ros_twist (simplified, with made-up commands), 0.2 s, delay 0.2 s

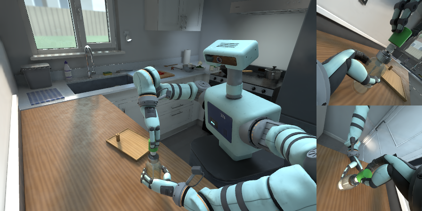R 473 144 196, 0 0 -100, 14 99 0, 23, tips 13 21 104, 20 57 105, 5 57 105. L 472 149 78, 0 -99 -17, -100 0 0, 48, tips 13 -9 105, 18 -69 105, 4 -70 105. Base. Camera 585 565 525, -26 -87 -42, -96 28 2

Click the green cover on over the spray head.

right_twist: {linear: {x: -0.002, y: -0.006, z: 0.003}, angular: {x: 0.00, y: 0.00, z: 0.00}}
right_gripper: {position: 0.008}
right_thumb: {thumb_x: 0.000, thumb_y: 0.000, thumb_z: 0.000}
right_index: {index_x: 0.000, index_y: 0.000, index_z: 0.000}
right_middle: {middle_x: 0.000, middle_y: 0.000, middle_z: 0.000}
left_twist: {linear: {x: 0.000, y: 0.000, z: 0.000}, angular: {x: 0.00, y: 0.00, z: 0.00}}
left_gripper: {position: 0.033}
left_thumb: {thumb_x: 0.000, thumb_y: 0.000, thumb_z: 0.000}
left_index: {index_x: 0.000, index_y: 0.000, index_z: 0.000}
left_middle: {middle_x: 0.000, middle_y: 0.000, middle_z: 0.000}
cmd_vel: {linear: {x: 0.000, y: 0.000}, angular: {z: 0.00}}
